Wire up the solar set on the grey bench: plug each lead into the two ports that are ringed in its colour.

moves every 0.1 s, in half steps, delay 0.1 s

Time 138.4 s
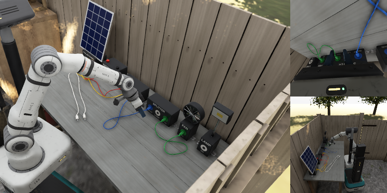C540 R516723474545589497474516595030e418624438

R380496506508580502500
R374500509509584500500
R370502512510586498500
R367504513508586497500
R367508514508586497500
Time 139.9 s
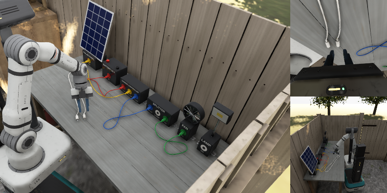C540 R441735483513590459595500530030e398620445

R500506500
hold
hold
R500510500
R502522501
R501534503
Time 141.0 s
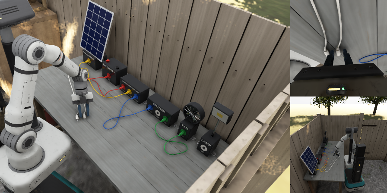C540 R441746483513590459595500530030e402624452

hold
R500500500
hold
hold
R500500500500498500470
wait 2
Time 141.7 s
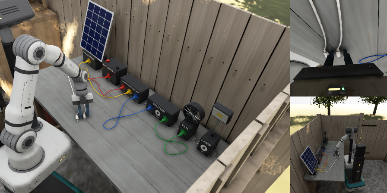C540 R441746484513591460595500531030e402624452

hold
hold
hold
hold
hold
R503484499
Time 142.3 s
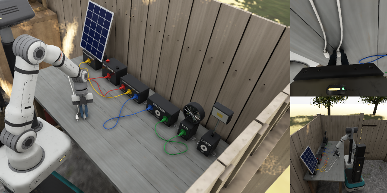C540 R441746484513591460595500531013e401624452

R508468497
R528444494500494500500
R555430490499484502500
R586434486498460504500
R608448482497436505500
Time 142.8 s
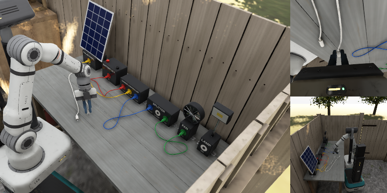C540 R449734482516591461592501539013e400621446

R617466482495420504500
R616480484494412504500
R616490485492410503500
R615494487492412503500
R614498489493412501500
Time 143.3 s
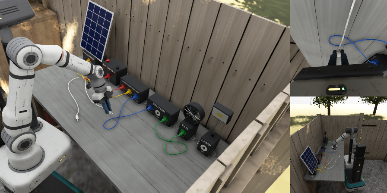C540 R479727477535591476542508590013e402620439

R613502491493412501500
R606504491494416499500
R598504494494422499500
R585504497495430497500
R580506498495438497500
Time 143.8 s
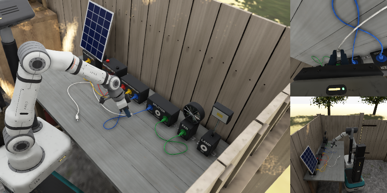C540 R508728474543590503465514593013e414622436

R581508499496442495500
R585512506497446496500
R585526519497460496500
R577538533499476497500
R560536540498488499500
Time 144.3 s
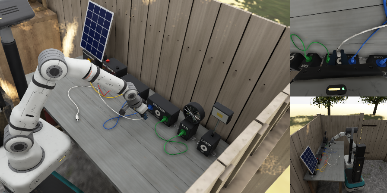C540 R527732476542589517434517573013e427628437

R542522537
R526510529
R516504517
R509500509
R504500505
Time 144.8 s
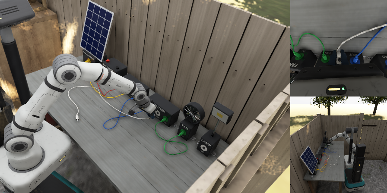C540 R537737483541589518431518570013e438636442

hold
R500500500
hold
hold
R511500510
R520500522500498500500
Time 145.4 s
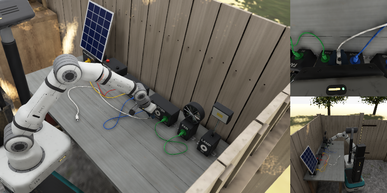C540 R537737484541589518431518570013e438636442

R522500523
R516500517
R513498514501500498500
R513500514
R515500514
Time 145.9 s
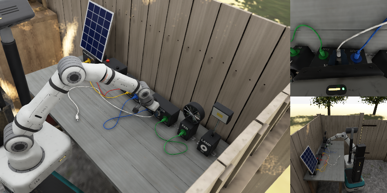C540 R541737488541589518431518570013e442640445

R519502516504500497500
hold
hold
R506500505
R500500500501500498500
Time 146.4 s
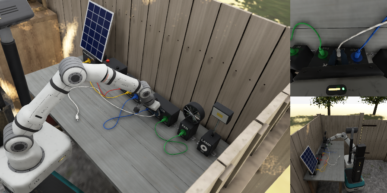C540 R542737489541589518431517570013e442640445

R498500499
hold
hold
R496500498500500500517
hold
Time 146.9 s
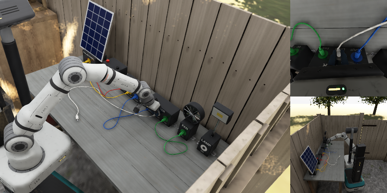C540 R542737489542589519431518570013e442640445

hold
hold
hold
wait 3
R494488495
R481476488
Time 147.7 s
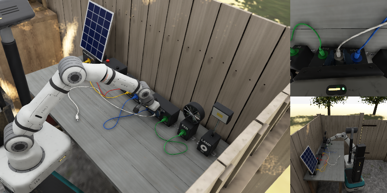C540 R541736489541589518431518570030e441639445

R455460479500502500500
R428452474500508500500
R406454474501526503500
R393464476503542504500
R395476482503554504500
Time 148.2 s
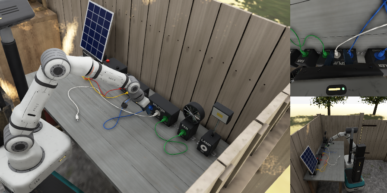C540 R522726483543589513443516581030e424627439

R402482485504562502500
R402490490505568503500
R395494491505574503500
R383496491506580501500
R376498492507584499500
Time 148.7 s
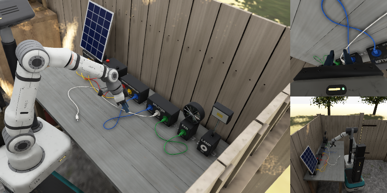C540 R495723480543590490501511599030e407620437

R372500495507586499500
R369504496507586499500
R369508497507586499500
R367510497506588496500
R368516499505586496500
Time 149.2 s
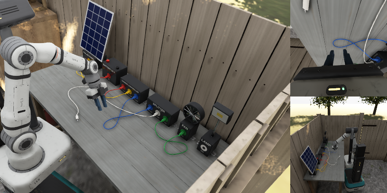C540 R464723480530590470565504576030e398619437

R369522500504580497500
R385528501504562497500
R405534501503540499500
R434536502502522501500
R458536503501512503500
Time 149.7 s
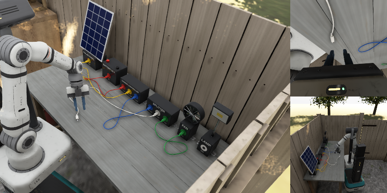C540 R435730480514591460595499532030e393618438

R479530502
R490522502
R497512501
hold
hold
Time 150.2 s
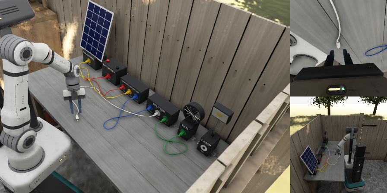C540 R431736480512591460596500528030e394619442

hold
R500510500
R500522500500498500500
R500536500
R499542502500498500500
R499536502
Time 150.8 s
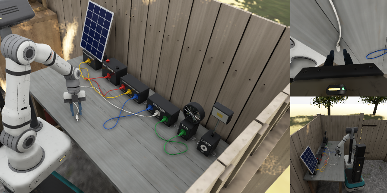C540 R431742480512591460596500529030e396621447

R500524500
R498512499
R500506500
hold
hold
R500500500500500500470
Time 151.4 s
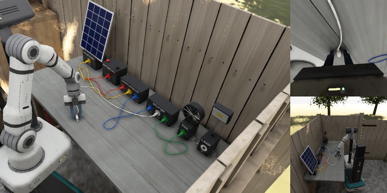C540 R431746481512591460596500530030e397622449

hold
hold
hold
hold
hold
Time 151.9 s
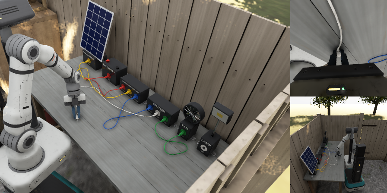C540 R431746481512591460596500530013e397622449

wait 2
R504486497
R509472496
R530454486500498500500
R556446475500496500500
R585446461498488504500
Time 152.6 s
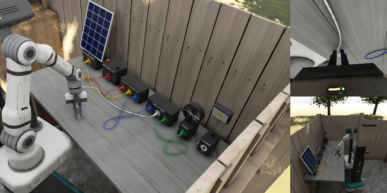C540 R437738478512591460595501531013e396619442

R604454450495478504500
R617466448494466508500
R621474445493454510500
R623482444489446512500
R626486443487442511500
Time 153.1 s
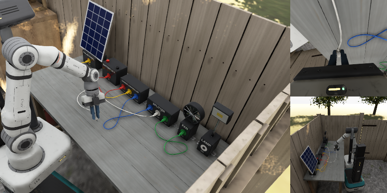C540 R466729464517590461580510559013e401619436

R626488443486442511500
R626492443486440511500
R627494446484440510500
R627496446483440507500
R627498446482440504500
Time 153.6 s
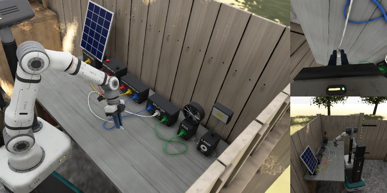C540 R499727449529588462538526589013e413622435

R628498444480440503500
R630500448481440502500
R629500450482440500500
R629500450481440497500
R629502450481440497500
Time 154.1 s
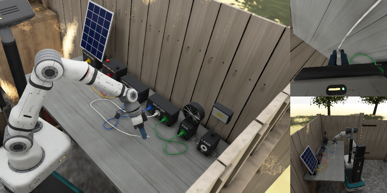C540 R532727434547583468489541590013e428628432

R630504452482440495500
R631502455484440492500
R630504457485444490500
R630506461487450491500
R631512464490460493500
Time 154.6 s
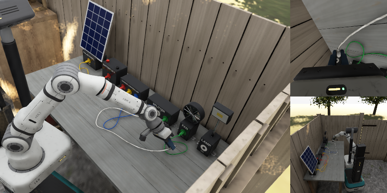C540 R565728421563576484451555568013e446638424

R626516473493470492500
R605528498496482494500
R578538522
R555534537
R538522535
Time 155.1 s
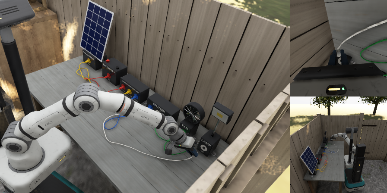C540 R589735421567574491444559558013e463656423

R525510526
R515504519
R508502511500498500500
hold
hold
